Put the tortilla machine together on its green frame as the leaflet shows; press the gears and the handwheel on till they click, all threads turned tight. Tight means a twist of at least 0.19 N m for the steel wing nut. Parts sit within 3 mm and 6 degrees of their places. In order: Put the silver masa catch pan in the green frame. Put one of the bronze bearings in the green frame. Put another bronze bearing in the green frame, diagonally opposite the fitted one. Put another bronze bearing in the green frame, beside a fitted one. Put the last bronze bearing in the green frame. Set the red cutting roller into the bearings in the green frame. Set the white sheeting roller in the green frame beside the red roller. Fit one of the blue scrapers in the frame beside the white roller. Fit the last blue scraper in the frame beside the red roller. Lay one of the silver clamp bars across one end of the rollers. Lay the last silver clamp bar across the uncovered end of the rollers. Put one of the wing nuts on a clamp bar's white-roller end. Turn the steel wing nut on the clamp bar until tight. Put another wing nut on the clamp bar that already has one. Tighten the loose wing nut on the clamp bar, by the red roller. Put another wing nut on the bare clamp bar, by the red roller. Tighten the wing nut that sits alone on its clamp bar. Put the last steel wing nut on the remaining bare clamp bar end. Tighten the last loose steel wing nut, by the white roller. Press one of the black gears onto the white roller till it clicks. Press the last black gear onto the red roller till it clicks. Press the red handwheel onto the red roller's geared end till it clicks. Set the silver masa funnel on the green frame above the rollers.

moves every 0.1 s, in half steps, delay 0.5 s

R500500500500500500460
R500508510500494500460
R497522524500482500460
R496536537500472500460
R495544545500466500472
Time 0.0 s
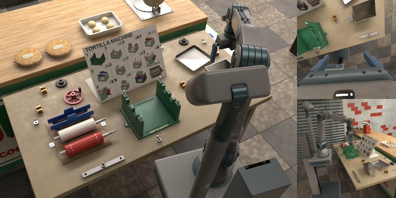C550 R594734506501600500595499530110e582659421

R496548549500464500500
R497548551500462500500
R497548551501462502500
R496548549501462502500
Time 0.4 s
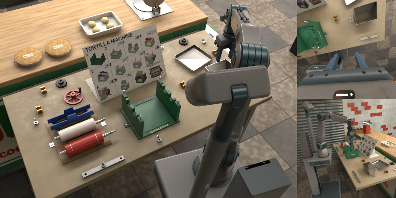C550 R594737509501600500593499538038e583660423

R496548549502464499500
R496548549502464499500
R494548551501462502500
R496548549500462500500
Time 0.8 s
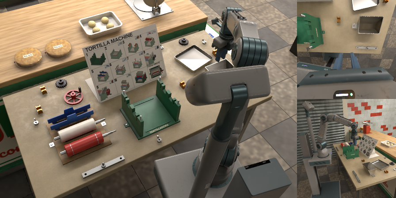C550 R593747520501600500579500561024e586663435

R496548549500464500500
R494548548502464499500
R496548549503462500500
R496546549501462502500
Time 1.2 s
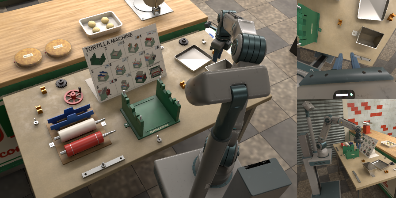C550 R592757530500600500559500580024e589669447

R496546549500462500500
R496548549500462500500
R494548551501464502500
R496548549503464500500
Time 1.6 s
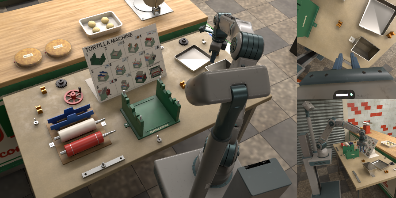C550 R592768541501600500535500594024e593677458

R496548549502462499500
R496548549502462499500
R496548549500464500500
R496548549501464502500
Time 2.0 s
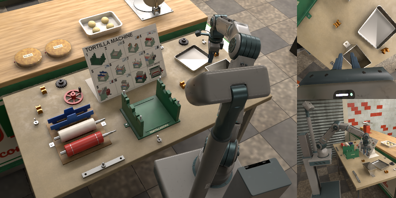C550 R591778552500600499507501600024e595687469

R496548549501462502500
R496550547500462500500
R495552542502464499500
R495554538502464499500
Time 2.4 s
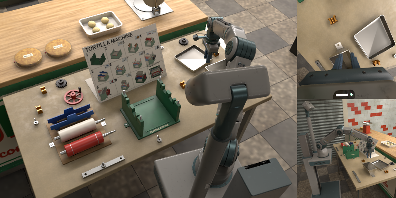C550 R590787561500600500483500599024e597699479

R498550528503466500500
R500544517501472502500
R501528509500482500500
R500512503500492500500
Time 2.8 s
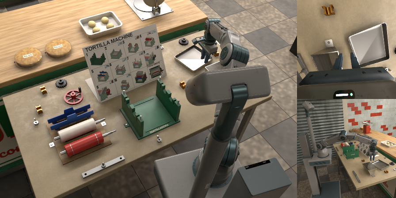C550 R590798573500600499454501589024e596715488

R498502501
hold
hold
R500502500
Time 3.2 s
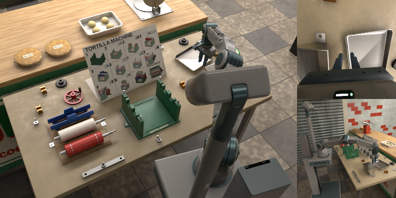C550 R590808578500600499435500576024e594728493

R497512500502500499500
R496526501
R496534501
R498536501
R500532500
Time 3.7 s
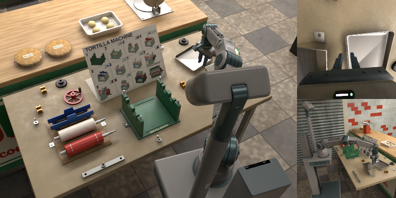C550 R589809579500600500433500575024e594730494

R499526498
R500514500
hold
hold
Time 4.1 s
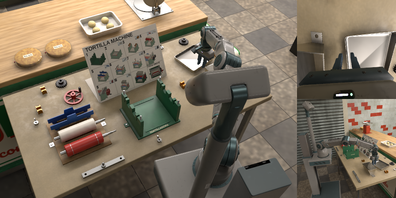C550 R589814579500600500433500574024e594732494

R500500500500500500476
hold
hold
hold
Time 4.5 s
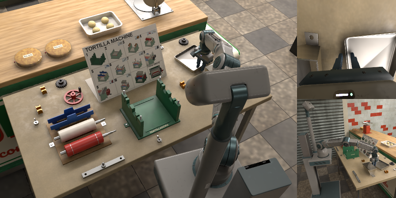C550 R589819579500600500433500574024e594735495

hold
hold
R500476500
R500450500
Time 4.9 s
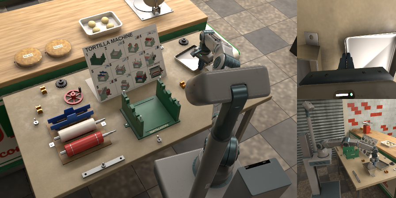C550 R589819579500600500433500574002e594735495

R500416500503502500500
R499396498501504502500
R493386493501504502500
R485392481500506500500
R469410459500506500500
R451430434500506500500
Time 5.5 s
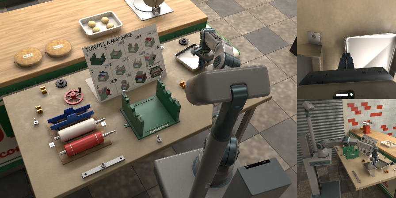C550 R589814579501600500433500574002e593732494

R440454418
R434470412500504500500e497410443
R433482411500506500500
R431484409
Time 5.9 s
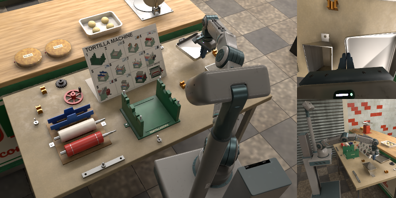C550 R587792577500600500436500577002e593719490

R430484407500504503500
R431484409500504503500
R434484409498504501500
R434484409500504500500
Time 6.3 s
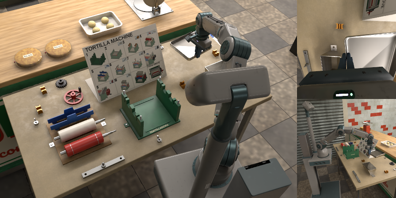C550 R575782561501600500439500579002e592698479

R431484409500504500500
R431484409500504500500
R434484409500504500500
R434484409500506500500
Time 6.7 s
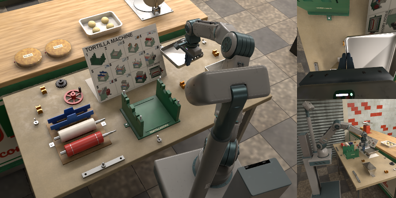C550 R560779542500600500442500581002e588684468

R431484409
R431484409501504502500
R434484409500504503500
R434486409498504501500
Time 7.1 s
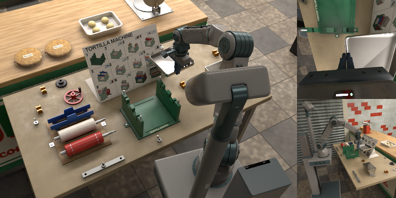C550 R545776523501600500444500583002e581674456

R434492412500504500500
R438502419500506500500
R459516441
R478526469500502500500
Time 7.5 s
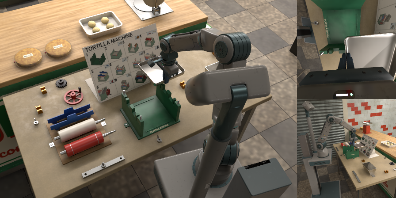C550 R530773504501600500447500585002e575667445

R493520490
R498506497
hold
hold
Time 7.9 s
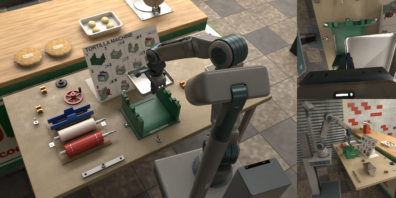C550 R516772486500600500451500587002e569664437

hold
R504514492503500500500
R509534484
R511554480
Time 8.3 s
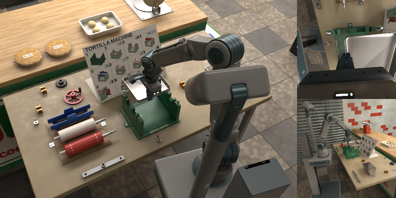C550 R513776481500600499451501587002e568665438

R512568479
R514574478
R514576475
R514576475
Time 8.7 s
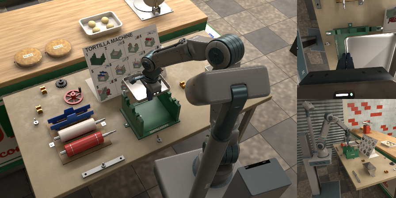C550 R513777481500600500451500587002e567665438

R514574478
R512564482
R510554486
R504544492
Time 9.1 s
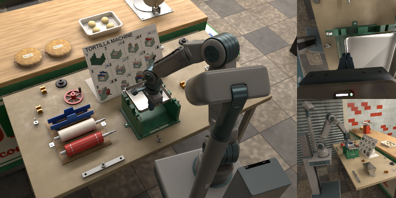C550 R515791476500600500451500587002e565668443

R500538497
R500532500
R502526499
R500514500
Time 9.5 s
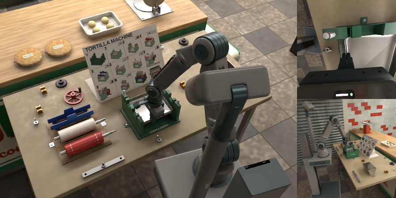C550 R518806472500600500451500587002e558673451

R500504500
hold
hold
R500504500500502500514
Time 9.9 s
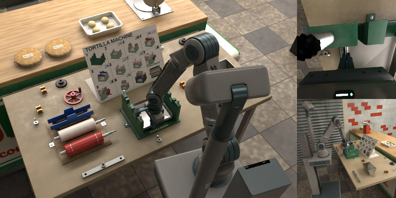C550 R519815471500600500451500587002e552677455

hold
hold
hold
hold
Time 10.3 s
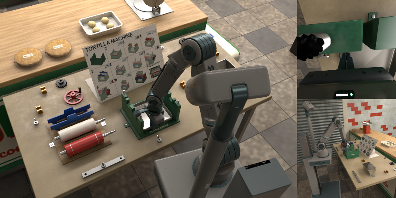C550 R519817471500600500451500587002e550678455

hold
R502486499
R504466495
R512444486
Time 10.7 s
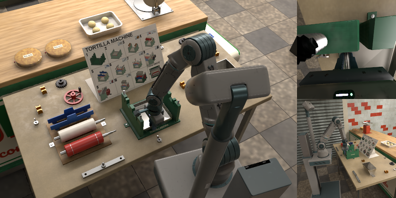C550 R519817471500600501452500588016e550678455

R523432474
R534428464
R542432456
R544438452
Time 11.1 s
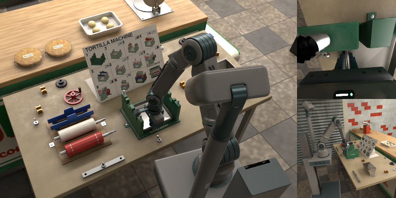C550 R519815471500600500452500588016e551678455

R543450453
R530480467
R516508481
R505514494
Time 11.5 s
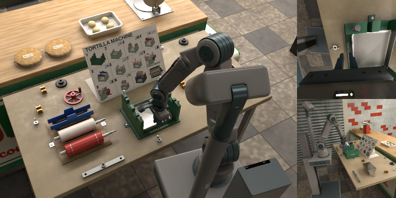C550 R524801465500600501452499588016e561668444

hold
hold
hold
hold
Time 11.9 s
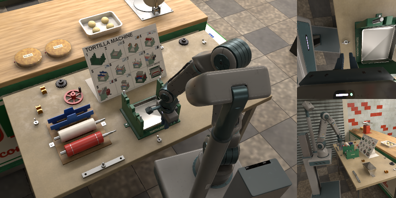C550 R532794456500600501452499588016e570661428

hold
B500500502
B500500509
B500500520
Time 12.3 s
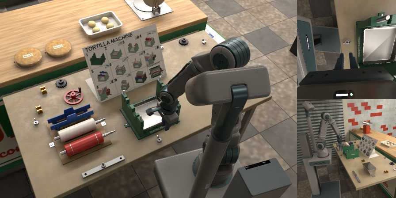C550 R532795455500600500452500588016e569661429

R500500500500498500500 B500500532
B500500542
B500500550
R499500498 B500500558
B500500565
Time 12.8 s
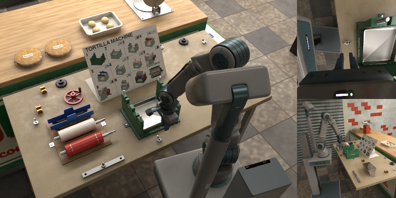C550 R531795455500600500451500587016e569661429

B500500571
B500500576
B500500580
B500500582
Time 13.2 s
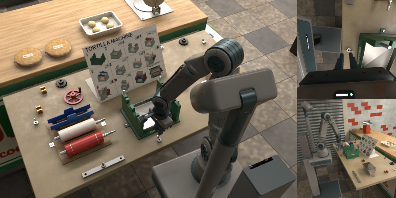C550 R523795448500600500439500580016e564661427

B500500583
B500500582
B500500581
B500500577
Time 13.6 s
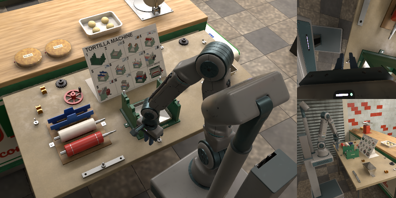C550 R511795433500600500424500565016e557661423

B500500573
B500500566
B500500559
B500500551
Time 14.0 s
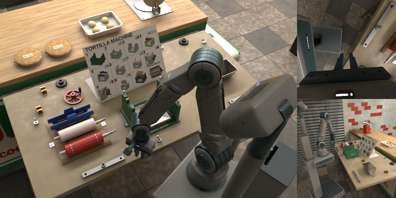C550 R503795417500600500412500548016e549661416

B500500542
B500500532
B500500522
B500500512
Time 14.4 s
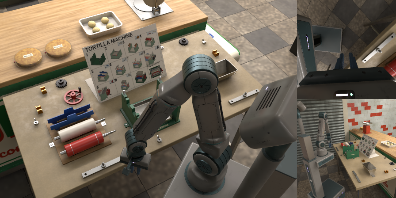C550 R499795398500600500403500525016e544661408

R500500503 B504500505
B514500505
B528500511
B542501518
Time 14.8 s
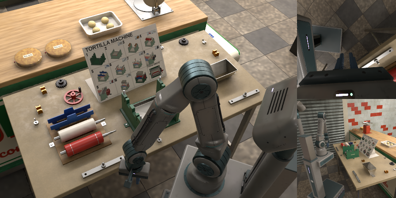C550 R498795388500600500401500514016e542661402

B553501523
B560501524
B561501524
B557501524
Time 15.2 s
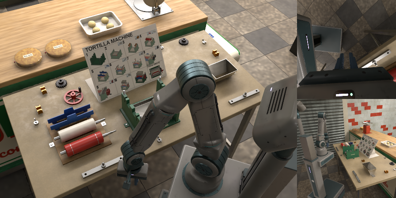C550 R495795388500600500401500512016e539661402

B550501522
B539501516
B526500510
B511500504
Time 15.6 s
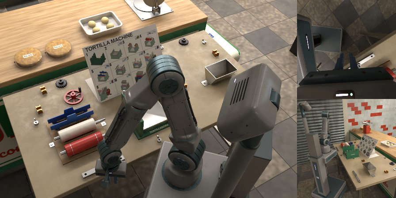C550 R476795389500600500400500506016e519661406

B505500510
B507500525
R499500498 B514501544
B519501558
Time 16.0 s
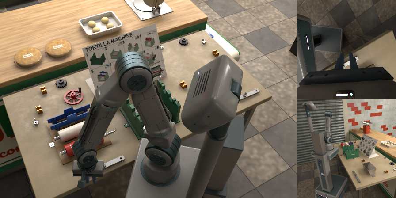C550 R455795388500600500400500500016e497661408

B522502565
B523502566
B522501561
B518501550
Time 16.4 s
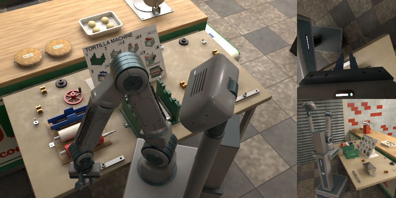C550 R452795385500600500400500495016e492661407

B513501537
B507500521
hold
hold
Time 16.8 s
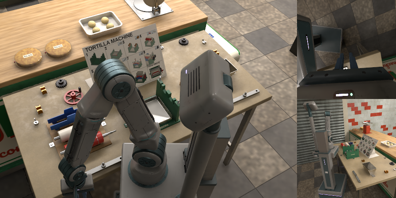C550 R447795370500600500403500476016e483661400

hold
hold
hold
R498500504500502500524
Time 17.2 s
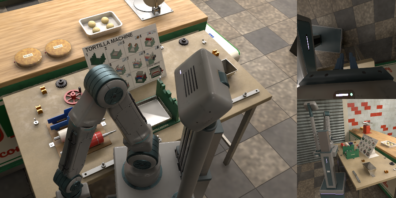C550 R445795362500600501406500467016e478661394

R488502518500512500500
R478502535500524500500
R469502551500532500500
R465502558500536500500
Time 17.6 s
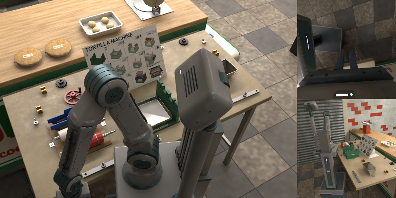C550 R445795362500600500406500467016e478661395

R464504560500538500500
R464504560500540500500
R464504560500540500500
R464504560500540500500
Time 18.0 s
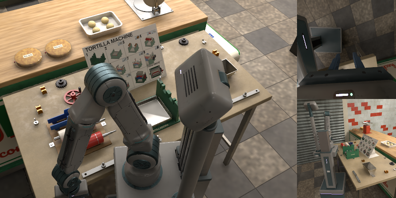C550 R442795367500600500402500478040e477662396

R464504560503538500500
R464504560503538500500
R464504560500538500500
R462504561500540500500
